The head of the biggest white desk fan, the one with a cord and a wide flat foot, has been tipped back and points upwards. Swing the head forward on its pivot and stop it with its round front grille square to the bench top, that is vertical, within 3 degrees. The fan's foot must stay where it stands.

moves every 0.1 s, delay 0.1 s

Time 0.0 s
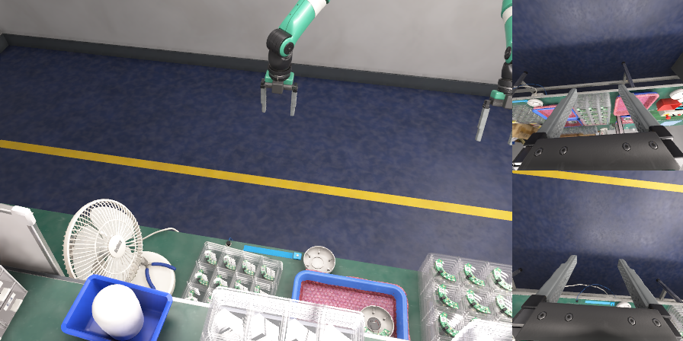C549 R516728509500600500598500480080e549623537 L674727472491588453598500480080e691649556

hold
R505503494499499501500 L497496500499501500500
R512508484497498503500e517513500 L493489499497502501500
R524514472495496505500e532525503 L488480498494504501500
R536517464492494507500e546536508 L485473498492505502500
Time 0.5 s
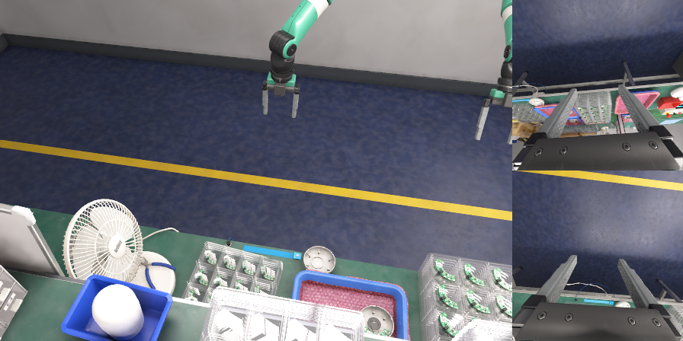C549 R519729505497600498598502482080e553627537 L672724471489586451598500478080e692649558

R547516461490493508500 L482468499491506502500
R554513462488493508500 L481466499490506503500
R559509466487492507500 L481465501490507503500
R563504472486492506500 L481464502491507503500
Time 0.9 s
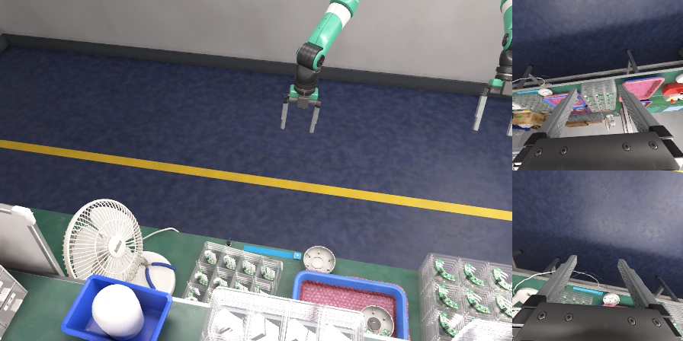C549 R533734494490599487599509488080e566636540 L667714471485581444596499473080e693649562

R565499478485492504500 L481464503491506503500
R567493485485492503500 L482464504491506504500
R567487491485491502500 L483464505491506504500
R567482497485491501500 L484463506492506504500
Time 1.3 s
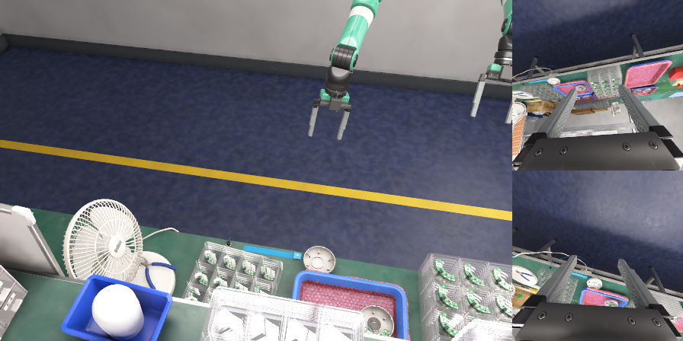C549 R554733487486595471599513496080e582645552 L661703472478574437594500466080e696648567

R566476503485491499500 L484463507492506504500
R564472509485491498500 L484463508492506504500
R561467514485491497500 L485464509492506504500
R557463518485491496500 L486463510492506504500
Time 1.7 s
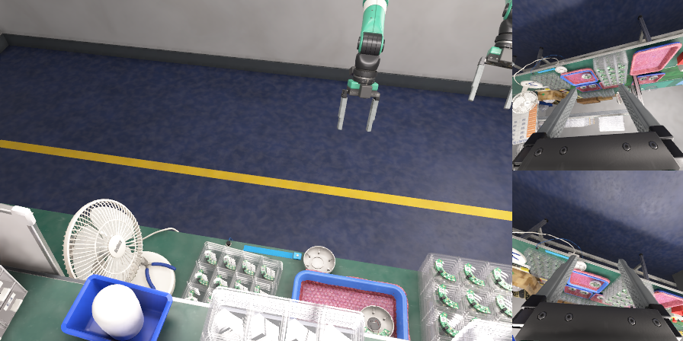C549 R575725488490589455599513503080e592649569 L656690474471567432592500460080e698647572

R553459520486491495500 L487463510492505504500
R550456523487491494500 L488463511492505504500
R547453525488491493500 L488464511493505504500
R543451528488491492500 L489464512493505504500
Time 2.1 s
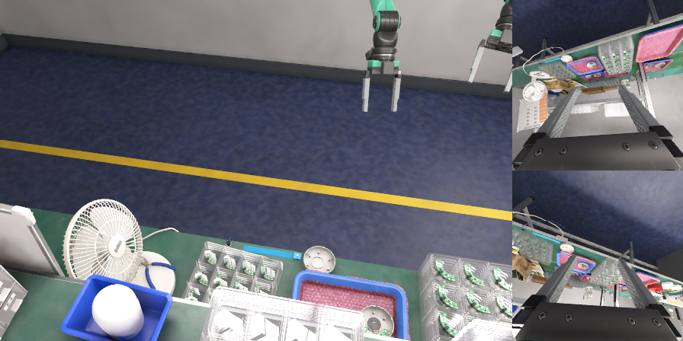C549 R593712495499581441599509511080e593648588 L652678478464560428589500455080e702645576

R538451528489491492500 L490465512493505504500
R533452527490492492500 L492467512494505503500
R526459522492493493500 L493472510495504503500
R519469516494495495500 L495479507496503502500
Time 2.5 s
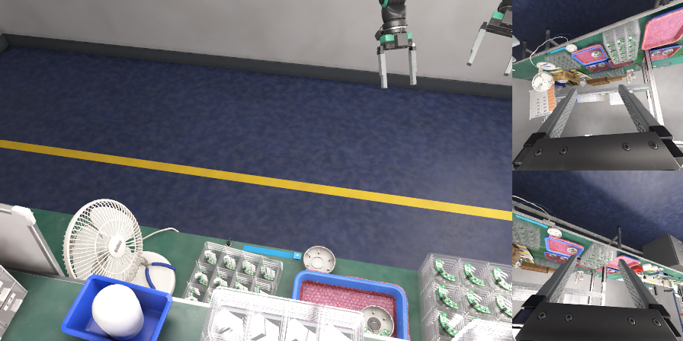C549 R605696504512573432598503520080e588643603 L649667482457553427586500450080e705644579

R512481510 L497487505
hold
hold
R500499500
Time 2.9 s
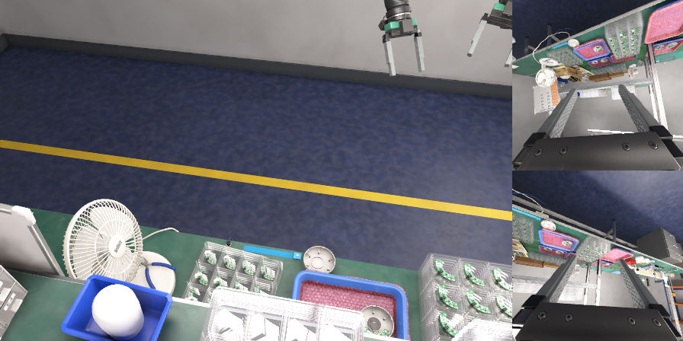C549 R609690507516570430597501523080e584640609 L648662484455550426585500448080e707643580

hold
hold
hold
R500503500 L500503500
R500507500e502507501 L500507500e500507500
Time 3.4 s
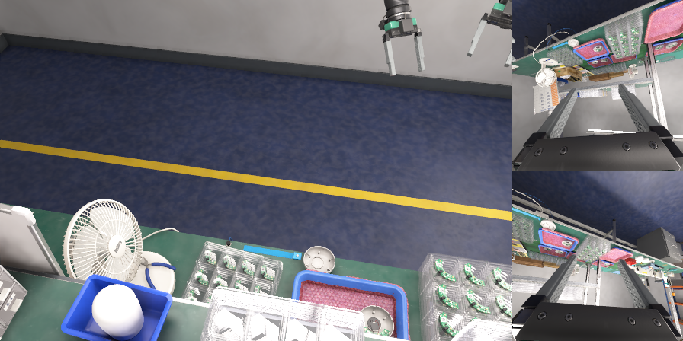C549 R609689507516570430597500523080e584640609 L648662484455550426585500448080e707643580

R500513500e502513501 L500513500e499514500
R500519500e502521501 L500520500e499521500
R500525500e501524500 L500524499e499525500
R500530500e501526500 L500530500e500526501
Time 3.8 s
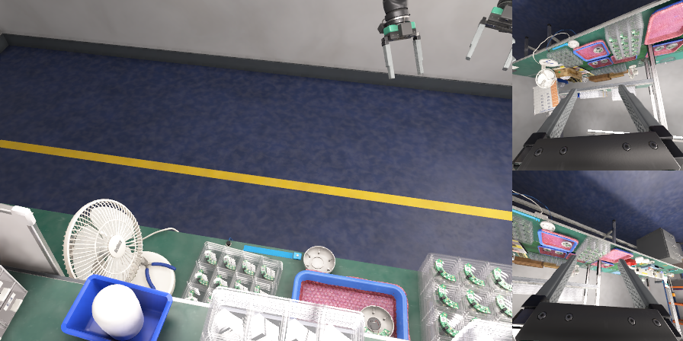C549 R609693507516570430597500523080e584643609 L648666484455550426585500448080e707646580

R500532500e501527500 L500532500e500526501
R500531500e501527500 L500532500e501526502
R500529500e501527500 L500529500e500526501
R500526500e501527500 L500526500e500527500
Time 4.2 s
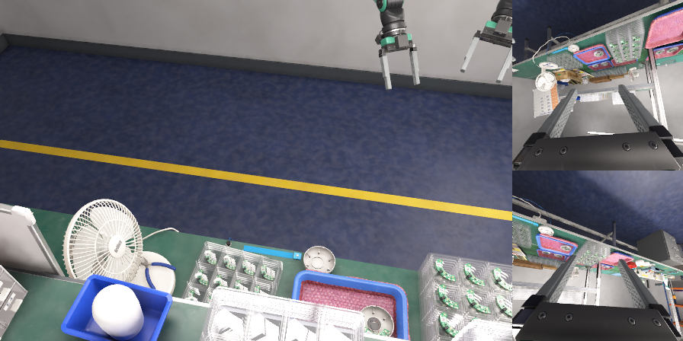C549 R609703507516570430597500523080e584652609 L648676484455550426585500448080e707655580

R501526500e501527500 L500526500e500527500
R501527500e501527500 L500527500e500527500
R500527500e501527500 L500526500e500527500
R500527500e501527501 L500527500e500527501
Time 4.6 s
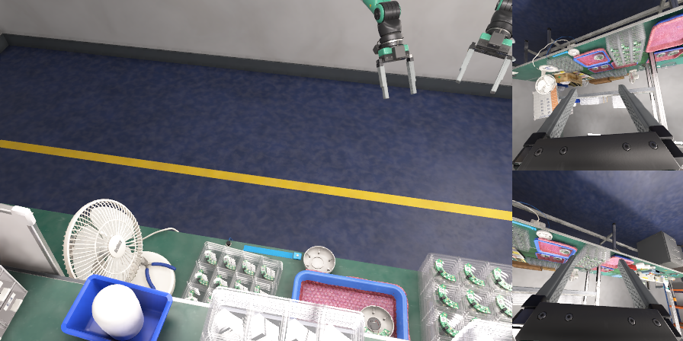C549 R609712507517570430597500523080e584661609 L648685483455550426585500448080e707663580

R500526500e501527501 L500526500e500527501
R500526500e501527501 L500526500e500527500
R500527500e501527501 L500527500e500527500
R500526500e501527501 L500526500e500527500
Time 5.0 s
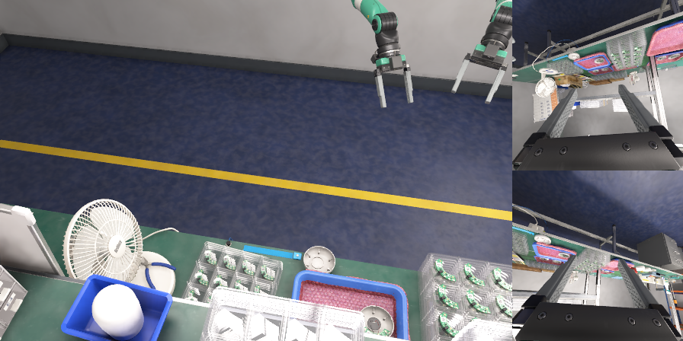C549 R609721507516570430597500523080e584670609 L648694483455550426585500448080e707672580

R500527500e501527501 L500527500e500527500
R500527500e501527501 L500527500e500527501
R500528500e501527500 L500528500e500527501
R500527500e501527500 L500527500e500527501
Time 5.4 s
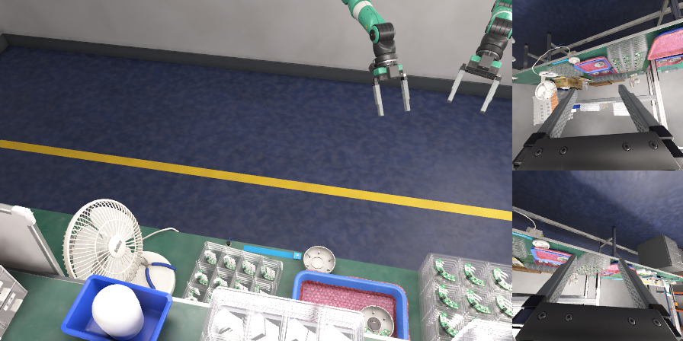C549 R609730507516570430597500523080e584679609 L648703483455550426585500448080e707681580

R500526500e501527501 L500526500e500527500
R500526500e501527501 L500526500e500527500
R500526500e501527501 L500526500e500527500
R501526500e500527500 L500526500e500527500
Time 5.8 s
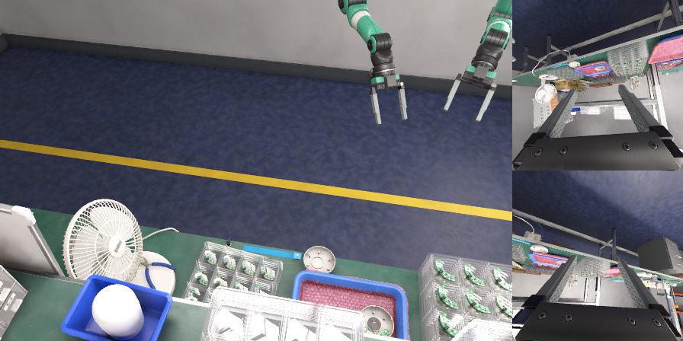C549 R609739507516570430597500523080e584688609 L648712483455550426585500448080e707690580

R501527500e500527500 L500527500e500527500
R501526500e500527501 L500526500e500527500
R500522500e501527501 L500522500e499527500
R500517500e501523501 L500517500e499524499
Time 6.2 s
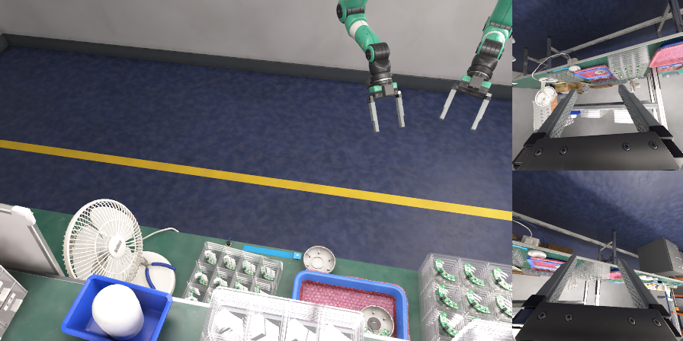C549 R609748507517570430597500523080e584697609 L648721483455550426585500448080e707699580

R500511500500500500500e501515501 L500510500e499516499
hold
R500502500
hold
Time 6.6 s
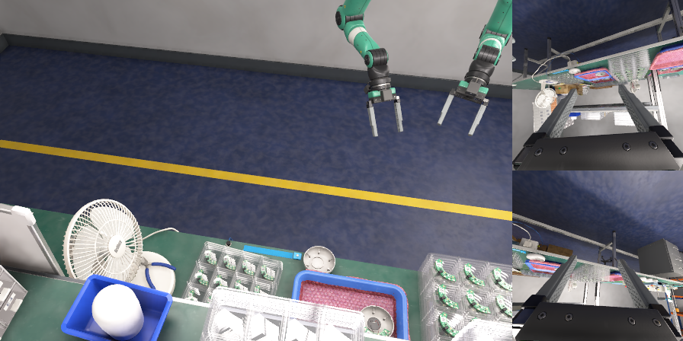C549 R609752507517570430597500523080e584703609 L648725484455550426585500448080e707705580

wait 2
L500501500 B501498500
B502494501
B504489501
B505483501
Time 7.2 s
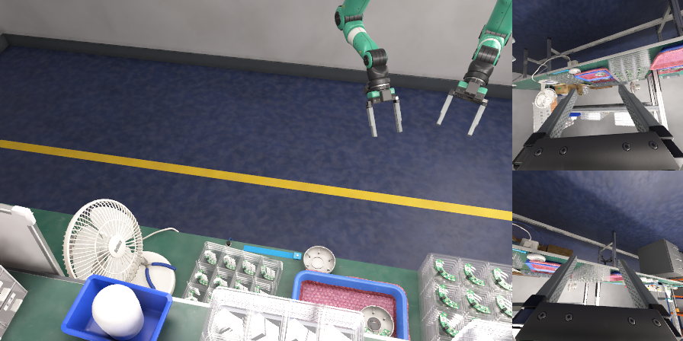C549 R607752507517570430597500523080e582702609 L646725483455550426586500448080e705705580

B507478502
B509474502
B511469503
B512464503
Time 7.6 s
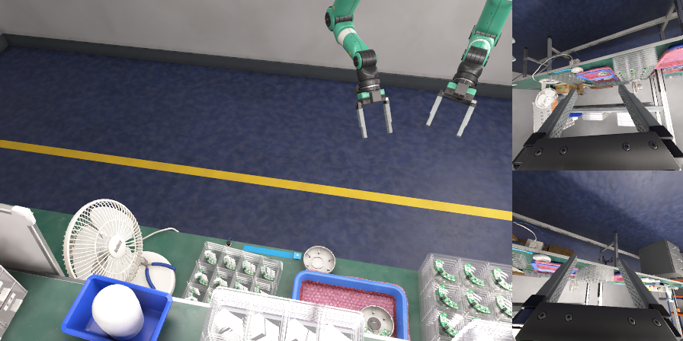C549 R598752506517570430597500524080e574702608 L637725482456550426586500449080e697705579

B513460504
B515456504
B516452504
B518448504
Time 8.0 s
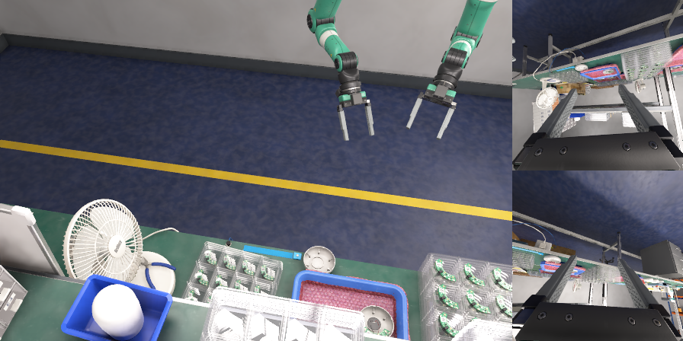C549 R582752503518570430597500525080e557702605 L621725480456550425586500449080e681705578

B519444505
B520441505
B521438505
B522435506
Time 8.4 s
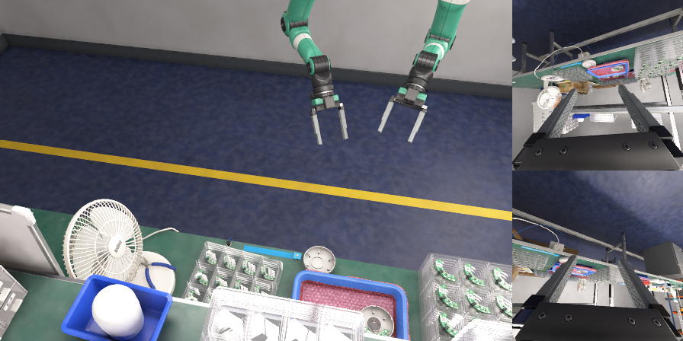C549 R558752499519570431597500526080e534702601 L598725476457550425587500451080e657705575

B523432506
B523430506
B524429506
B525427507
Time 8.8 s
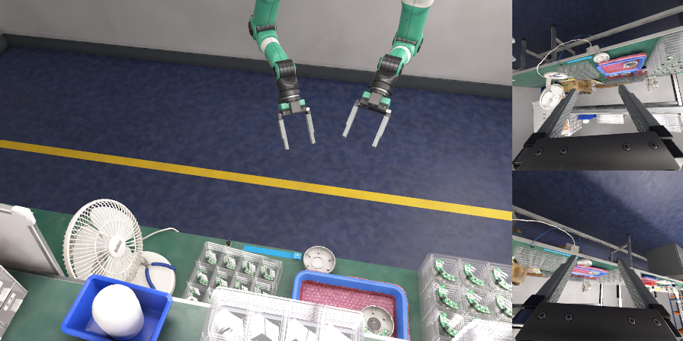C549 R530752494520570431596500528080e505702595 L570725472459550424588500452080e629705572

B526426507
B526425507
B525424506
B525424506
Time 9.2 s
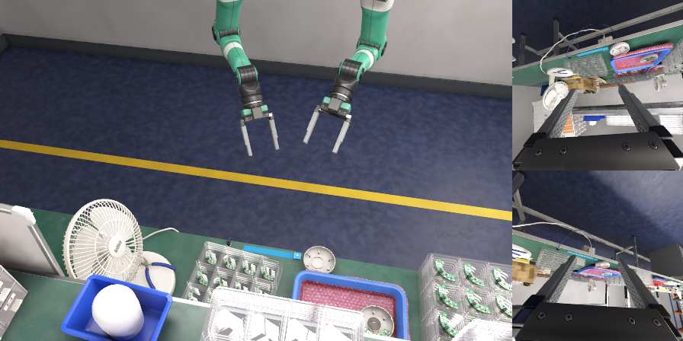C549 R500752487521570431595500530080e473702588 L540725466460550423589500454080e597705567

B526424506
B526424507
B526425507
B525426507
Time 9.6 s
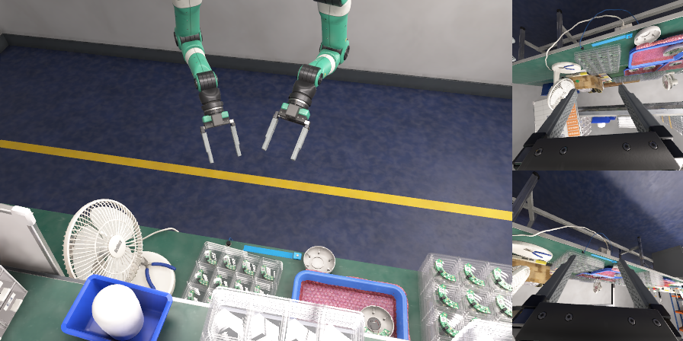C549 R469752481522569432595500531080e440702581 L510725460462550423590500455080e565705562

B524428506
B524430506
B523432506
B522434506
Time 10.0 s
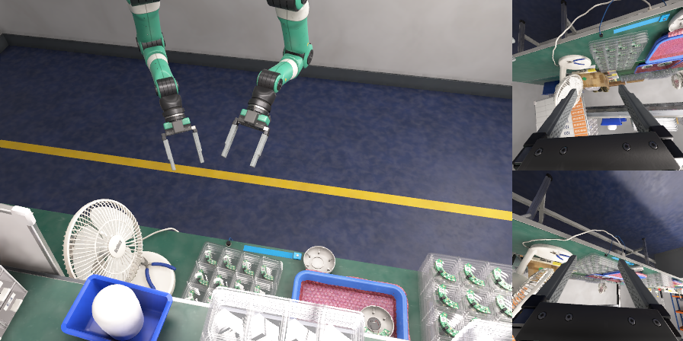C549 R440752474524570432594500533080e409702573 L481725454463550422590500457080e534705557

B521437505
B521440505
B520443505
B518446505
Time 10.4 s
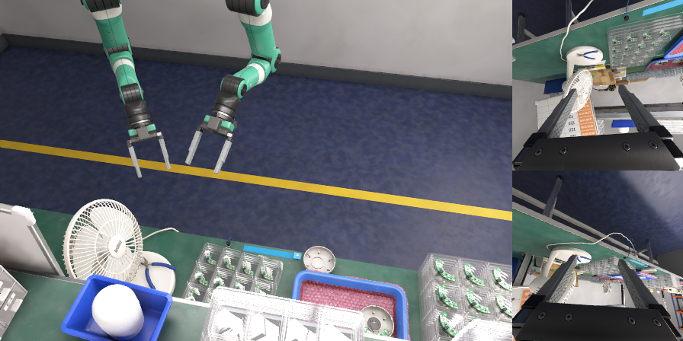C549 R415752467525570432594500535080e381702566 L456725448464550421591500458080e507705552

B516450504
B515454504
B514459504
B513463504
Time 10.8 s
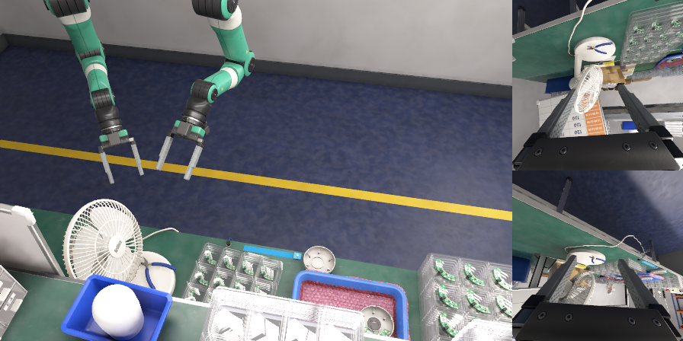C549 R395752462525570433593500536080e360702560 L437725443465550421591500460080e485705547

B511468503
B509472502
B508477502
B506482501
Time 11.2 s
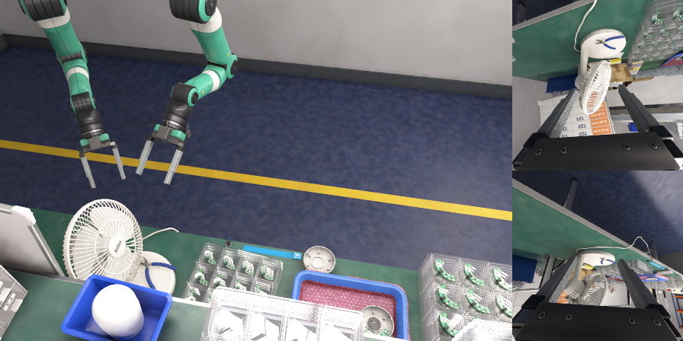C549 R383752458526570433593500536080e345702556 L424725440466550421592500460080e471705544

B504487501
B503492501
hold
hold
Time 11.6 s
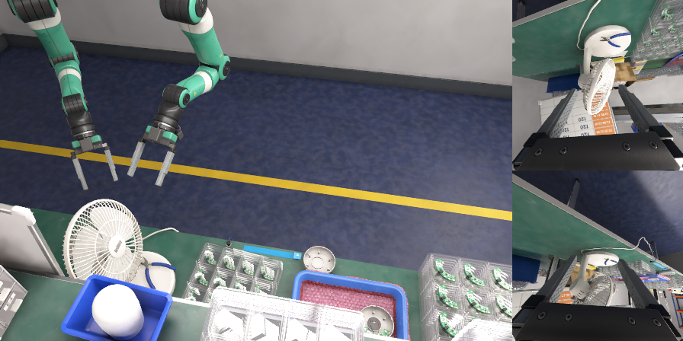C549 R378752457526570433593500537080e339702554 L420725439466550421592500461080e465705543

hold
hold
hold
hold
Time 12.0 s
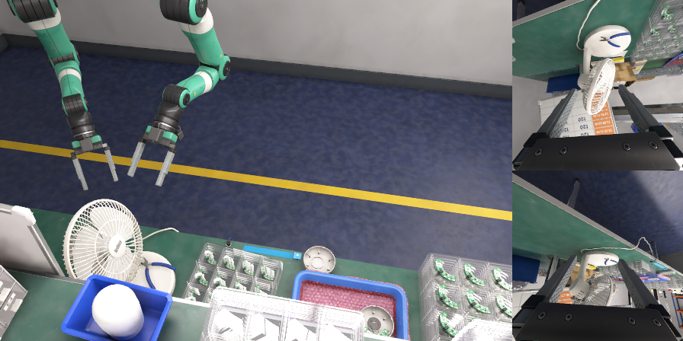C549 R378752457526570433593500537080e339702554 L420725439466550421592500461080e465705542

R501501499500500500460 L500500499
R505507490500499500460 L497497494497501498500
R511514480499498500460 L494494488494501495500
R518521466499497499460 L489488480490502492500
R524525455499496499460 L484482473487502490500
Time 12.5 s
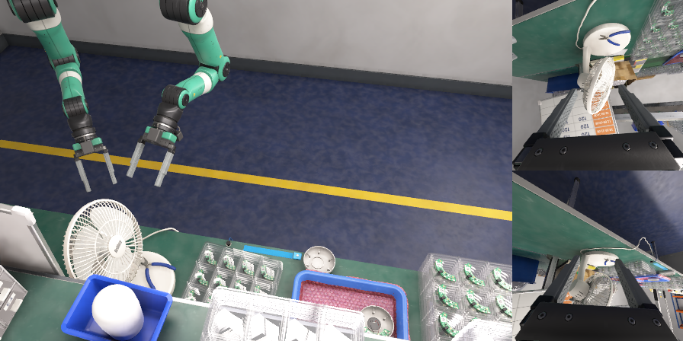C549 R380754454527569433593500537060e340704551 L419724437467549419592497460080e465706541

R526525448499496499460 L478477468486502490500
R527523444499495499460 L473474465485502490500
R527518442498496499500 L469473464485502491500
R526514441498496499500 L466473464485502491500
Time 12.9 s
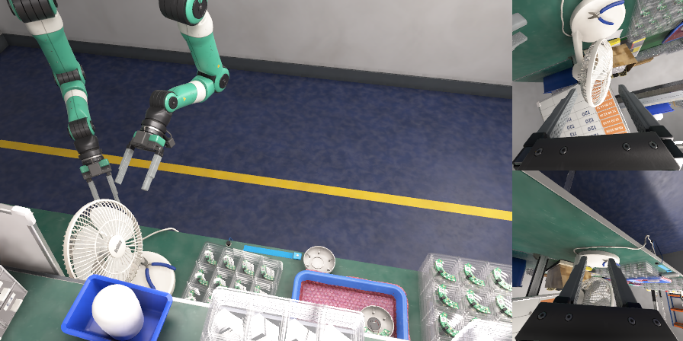C549 R388762438530568433591500542040e347710536 L413718427470540413590481460080e463709531

R524509443498496499500 L467474466486502493500
R521505448 L469477470487502494500
R516502459499498499500 L476482478490501496500
R511500471 L482487485493501497500
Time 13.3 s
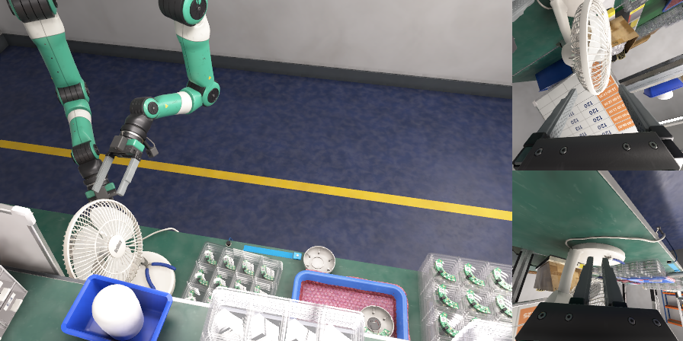C549 R396766419534566433589500546009e354712517 L402709416471528408586466463080e456712518

R506499484 L490493492496501498500
R502499494500499500500
R501500499 L499499499
hold
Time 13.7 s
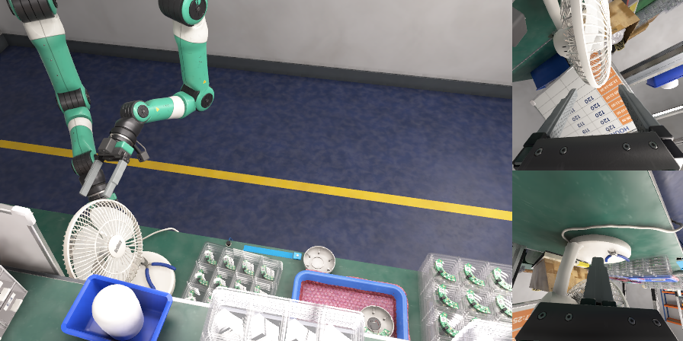C549 R399766412535566433589500546000e357711509 L398706412471523407585461464080e452712514

hold
hold
R503507495 L498502493
R505514489500501500500 L495504485
R508521484 L493506476
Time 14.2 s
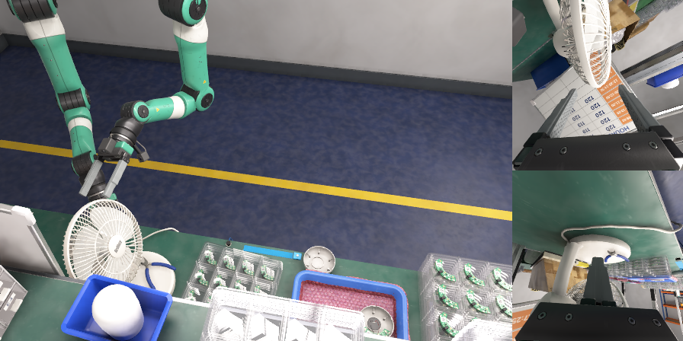C549 R399767411536566434588500547000e358711507 L397706411471523407585461464080e451712513

R508523483 L492507472
R507522487 L492507474
R505519491 L493506478
R504515496 L496503485
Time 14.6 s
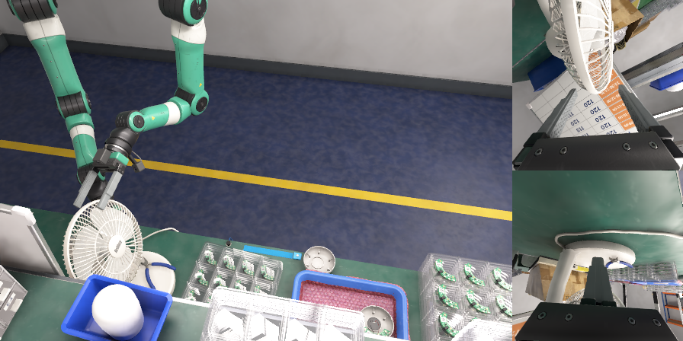C549 R402775406535566433589500546000e361708499 L395708402471523407585461464080e447711507

R503512501 L501501490
R502509503 L505498494
R501510506 L509496497500500501500
L513496498501500504500
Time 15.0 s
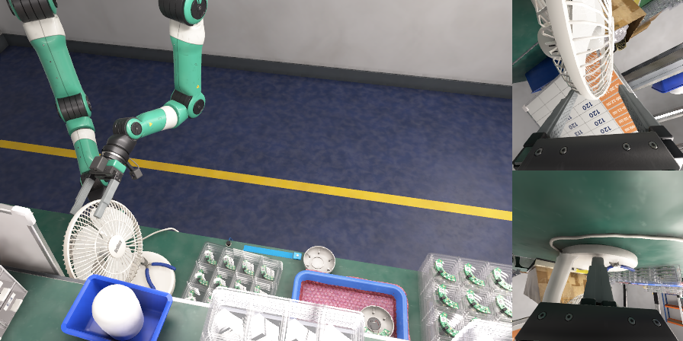C549 R403776405535564432589500546000e362708497 L395709399471523407585461464080e446711505

R499511507502500501500 L517497498501499507500
L521500497502499510500
L523502496503499513500
L523504496504499515500
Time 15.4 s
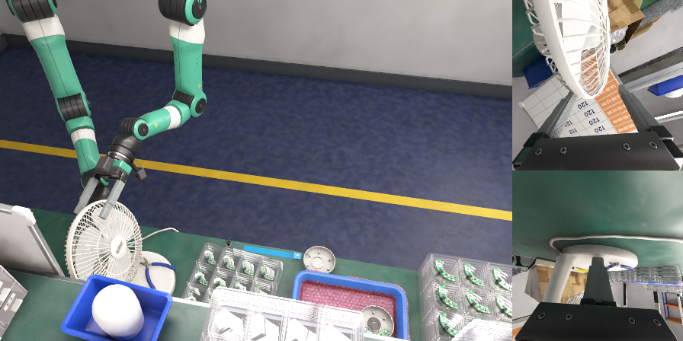C549 R403776405536563431589500546000e362708497 L399708398469522407587467463080e448711506

L523506496504499515500
L523508496504499515500
L522509496503499515500
L520510496503499514500
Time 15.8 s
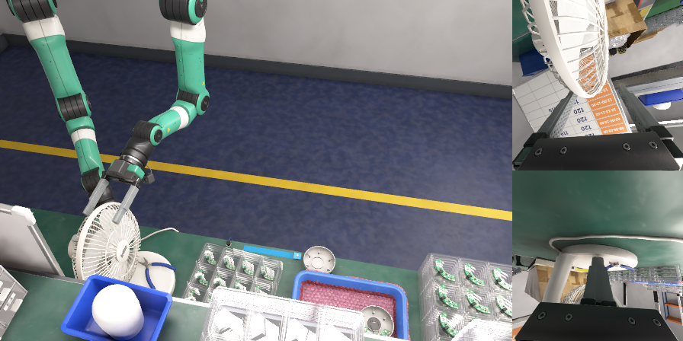C549 R403776405536563431589500546000e362708498 L406709396465520408592487462080e450712509

L518509497503499512500
L514508497503499509500
L511507498502499506500
L508505498
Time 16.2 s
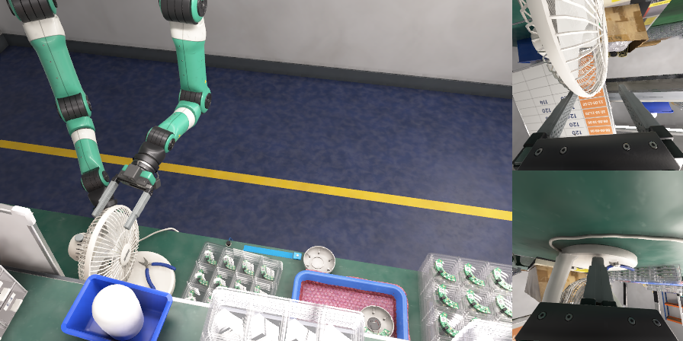C549 R403776405536563431589500546000e362708498 L410711395462517409592501462080e451712510

hold
hold
hold
L503503501
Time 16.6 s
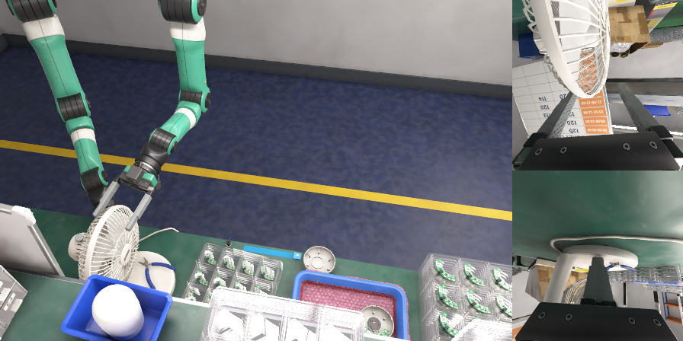C549 R403776405535563431589500546000e362708498 L410712395461516409592505461080e451712510

R501509506 L499502505
R499501505 L500501514
R495491507503500501540 L504499526
R489477516502500501540 L511495542
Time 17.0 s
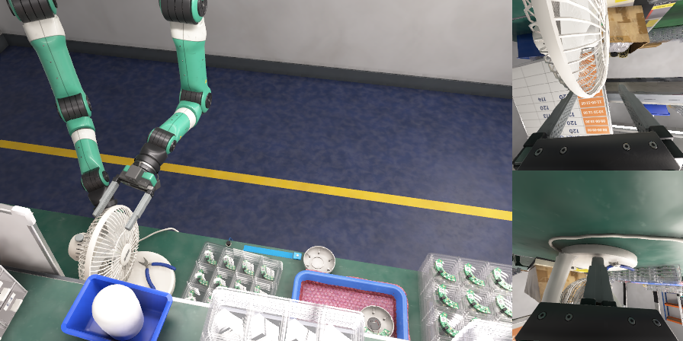C549 R403776405536564431589500546000e362708498 L410712396462516409592504462080e452712511

R485463523499500500540 L518491551
R480458536497500499540 L522489556
R476459546496500498540 L523490557
R474462551494500497540 L520491550
